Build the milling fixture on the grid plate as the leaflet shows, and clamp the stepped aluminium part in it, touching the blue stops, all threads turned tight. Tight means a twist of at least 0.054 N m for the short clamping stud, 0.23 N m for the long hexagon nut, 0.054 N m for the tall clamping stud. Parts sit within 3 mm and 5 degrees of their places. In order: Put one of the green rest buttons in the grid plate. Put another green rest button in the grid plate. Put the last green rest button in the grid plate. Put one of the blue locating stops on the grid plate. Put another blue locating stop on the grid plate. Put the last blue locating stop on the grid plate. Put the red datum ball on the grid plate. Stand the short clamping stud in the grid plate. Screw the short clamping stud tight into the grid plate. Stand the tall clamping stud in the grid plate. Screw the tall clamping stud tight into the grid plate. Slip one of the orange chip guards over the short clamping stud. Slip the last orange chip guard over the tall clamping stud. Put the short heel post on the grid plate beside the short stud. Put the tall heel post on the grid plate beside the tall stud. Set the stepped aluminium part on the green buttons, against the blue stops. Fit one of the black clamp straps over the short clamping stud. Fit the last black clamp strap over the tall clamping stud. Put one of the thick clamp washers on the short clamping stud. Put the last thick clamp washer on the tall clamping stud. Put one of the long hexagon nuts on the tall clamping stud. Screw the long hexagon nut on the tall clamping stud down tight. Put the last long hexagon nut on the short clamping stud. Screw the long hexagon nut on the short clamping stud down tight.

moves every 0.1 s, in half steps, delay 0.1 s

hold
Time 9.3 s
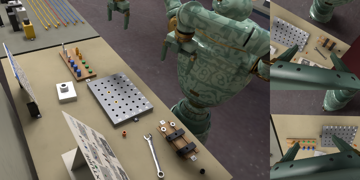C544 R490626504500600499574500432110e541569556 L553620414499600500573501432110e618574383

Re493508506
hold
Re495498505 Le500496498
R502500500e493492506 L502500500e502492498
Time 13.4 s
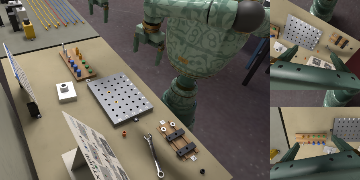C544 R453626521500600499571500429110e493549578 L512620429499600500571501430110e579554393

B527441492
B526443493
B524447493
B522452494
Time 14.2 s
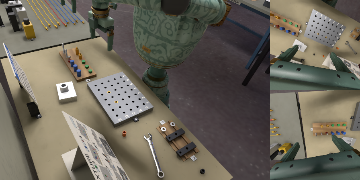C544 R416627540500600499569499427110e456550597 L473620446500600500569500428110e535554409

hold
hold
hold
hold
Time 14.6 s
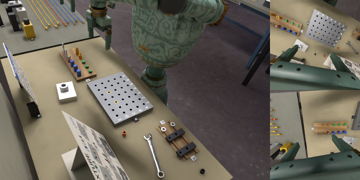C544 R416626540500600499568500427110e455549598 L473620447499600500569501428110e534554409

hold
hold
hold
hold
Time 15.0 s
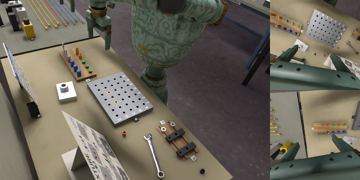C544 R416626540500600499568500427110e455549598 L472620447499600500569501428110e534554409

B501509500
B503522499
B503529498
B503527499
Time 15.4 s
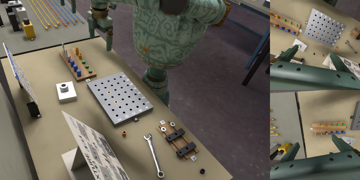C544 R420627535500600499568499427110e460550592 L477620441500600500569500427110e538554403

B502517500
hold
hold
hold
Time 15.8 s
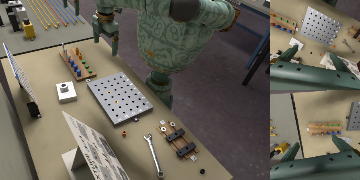C544 R422627532500600499568499427110e463549588 L479620438500600500569500427110e541554400

hold
hold
hold
hold
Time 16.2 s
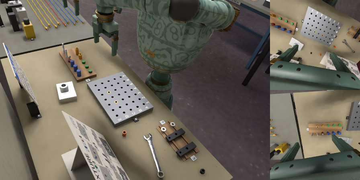C544 R423626531500600499568500427110e463549588 L480620437499600500569501427110e541554400

hold
hold
R511508485 L517502484
R517518474 L528504476
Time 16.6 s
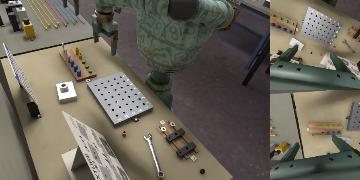C544 R424628529500600499568500427110e462550588 L482620435499600500569501427110e542554398

R514514481e486532501 L519502484
R505502493500500502500e493548516 L507500494
Re496554519
Re495552513
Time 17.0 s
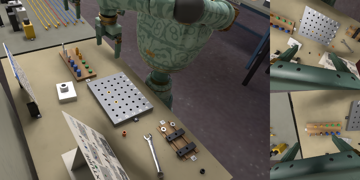C544 R425629528499600499568500427110e460559590 L483621434499600500569501427110e544554396

R500500500e496546511
R505504493500500500460e493546504 L507500493500498498500
R525522462502498500460e476580491 L536504466500490498500
R547544429502498500460e458634466 L567508437500482500500
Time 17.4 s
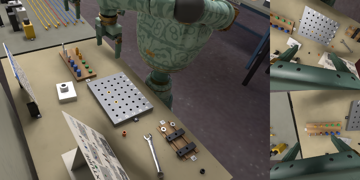C544 R427631525500600500569500427074e458572590 L486621431500600500571500430110e547554394

R560554412500498500464e460654443 L585508417500476500500
R561556406500496502500e467638427 L591506414500472500500
R559562410500494502500e475614419 L591506416500470500500
R554568416e486594421 L590506419500468498500
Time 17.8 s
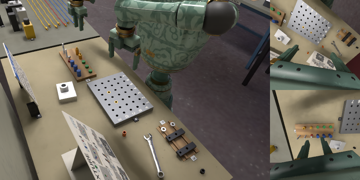C544 R440644505499600500571501429038e450601576 L505623413499600500584501445110e568554380

R552578424498496500500e502588428 L590508419500466498500
R547588431498494498500e516586436 L591510416500464498500
R541600443e528586447 L591514416500466498500
R532608457500496500500e541584459 L590516419500468498500
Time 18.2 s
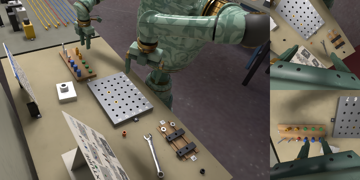C544 R450663490500600500573500432038e452620561 L524625394499600500595501468110e592557373

R523612471e552578473 L588522419500470498500
R515608483e554564485 L586532421500474498500
R507586493 L579546429500480498500
R502556500 L567558439500486498500
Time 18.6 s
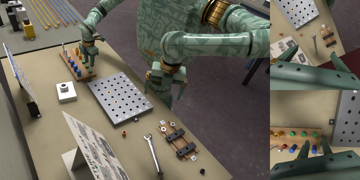C544 R453687484500600501574500433038e462634556 L544634376500600501599501488110e613564373

R499528504 L543556461
L519544482498498498500
L505524495
R498500502
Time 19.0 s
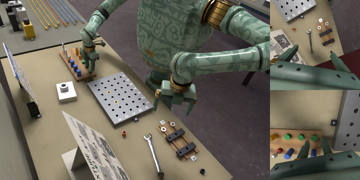C544 R453689485500600500574500432038e464636556 L547642372500600500600500490110e617568374

hold
R500500500
hold
hold
R501512504
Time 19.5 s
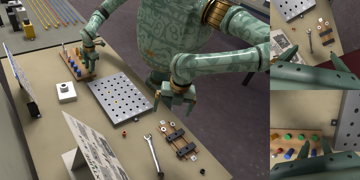C544 R453689485500600500574500432038e464636556 L548642372500600500600500490110e617568374

R503526505
R503532504
R502530502
R500518502
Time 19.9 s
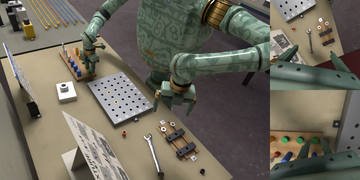C544 R454696486500600500574500432038e466637556 L548642372500600500600500490110e617568374

R500504500
hold
R500498500500500500472
hold
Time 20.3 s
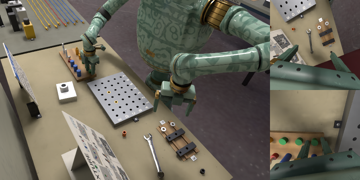C544 R454696486500600500574500432023e467638556 L548642372500600500600500490110e617568374

hold
hold
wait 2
R500486502
R502470500
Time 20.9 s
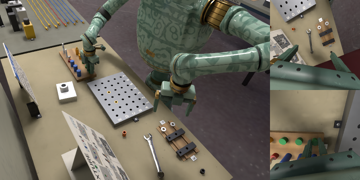C544 R454695486500600500574500432020e466637557 L547642372500600500600500490110e617568374

R505460497
R512456489
R536454464
R561458437e497516435
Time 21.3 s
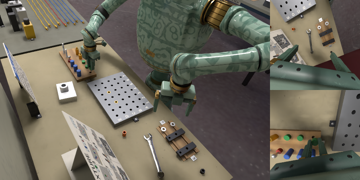C544 R457686482500600500574500432020e463636554 L547642372500600500600500490110e617568374

R577466419e507522415
R583476414e511520406
R584484413498500500500
R584490413
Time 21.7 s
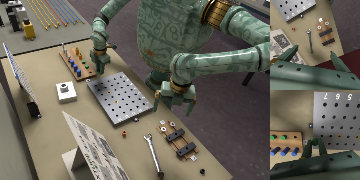C544 R475681463500600501574501432020e465640533 L548642372500600500600500490110e617568374

R584494412
R586498411e547510401
R586504413e559510408
R581510416e563504416
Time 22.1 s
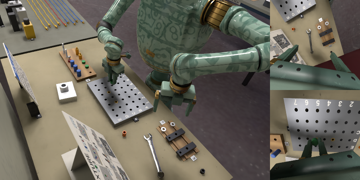C544 R493681444500600501574501432020e475641511 L548642372500600500600500490110e617568374

R566520434
R546530454
R522532477
R505528495
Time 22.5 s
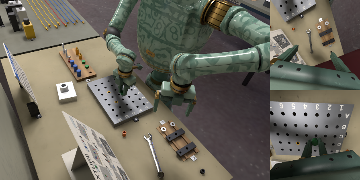C544 R504686433500600501574501432020e484642501 L548642372500600500600500490110e617568374

R498518502
hold
hold
R500500502
hold
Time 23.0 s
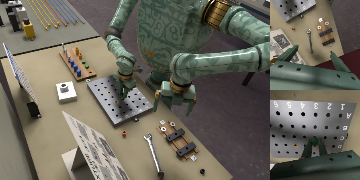C544 R503689433500600500574500432020e484642502 L548642372500600500600500490110e617568374

hold
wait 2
R502502502
hold
R502502502
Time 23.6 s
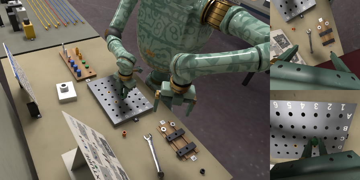C544 R504689433500600500574500432020e485642502 L548642372500600500600500490110e617568374

R500504502
R500508502
R500510502
R500510502
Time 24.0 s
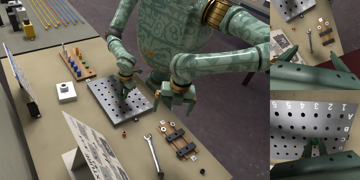C544 R504691433500600500574500432020e485643503 L548642372500600500600500490110e617568374

R500510502
R500510502
R500512502
R500512502
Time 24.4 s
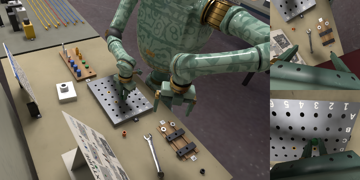C544 R504694433500600500574500432020e485643503 L548642372500600500600500490110e617568374

R500508502
hold
R500500502500500500512
hold
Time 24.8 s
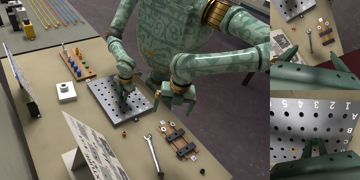C544 R504695433500600500574500432032e485643503 L548642372500600500600500490110e617568374

hold
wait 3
R500482500
R499466504
R482462522
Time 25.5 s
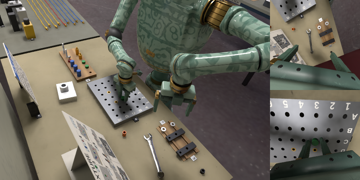C544 R504692433500600500574500432032e485643503 L548642372500600500600500490110e617568374

R462464542500500500506
R442474565
R430482577
R425488585502500500500
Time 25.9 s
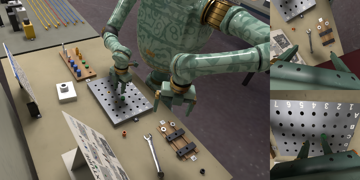C544 R494685444500600499574499432038e475643516 L548642372500600500600500490110e617568374

R423492585e456492586
R423498585e463490589
R425500585e467484590
R423502585e471480590
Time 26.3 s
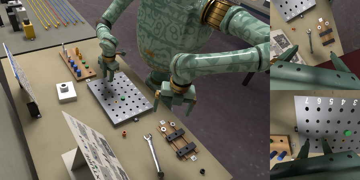C544 R478684462500600499574499432038e466641536 L548642372500600500600500490110e617568374

R423504585502500500500e478476590
R425506585e483472587
R425508583e488468584
R427516582e494466579
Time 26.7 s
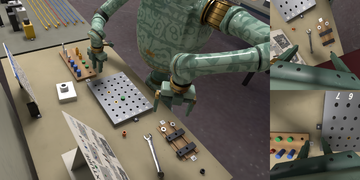C544 R461685481500600499574499433038e463635555 L547642372500600500600500490110e617568374

R430520577e498468570
R447524560e504480548
R469524537
R487516517
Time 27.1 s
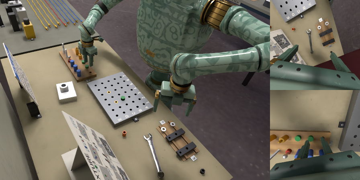C544 R448689495500600499574499433038e463630567 L547642372500600500600500490110e617568374

hold
R500500500
hold
hold
R498510498
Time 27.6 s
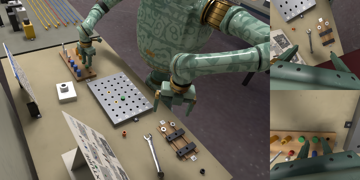C544 R447691497500600500574500432038e463630567 L547642372500600500600500490110e617568374

R495520497502500500500
R498526498
R500524498
R502514500
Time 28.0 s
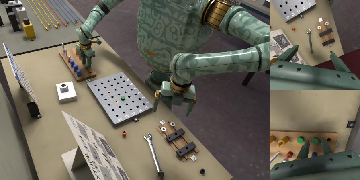C544 R447695496500600501574500432038e465632565 L547642372500600500600500490110e617568374

R500504500
hold
hold
R500498500500500500472
hold
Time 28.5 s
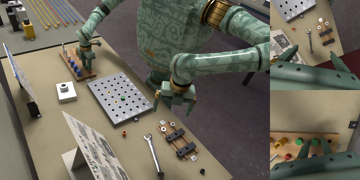C544 R446696496500600500574500432038e465633565 L547642372500600500600500490110e617568374

hold
R500500502
hold
hold
R500486500
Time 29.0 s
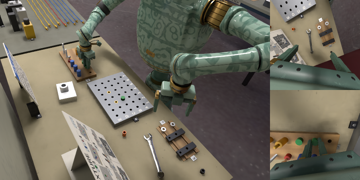C544 R446696496500600500574500432020e465632565 L548642372500600500600500490110e617568374

R502470500
R505458497
R512454489
R534456467
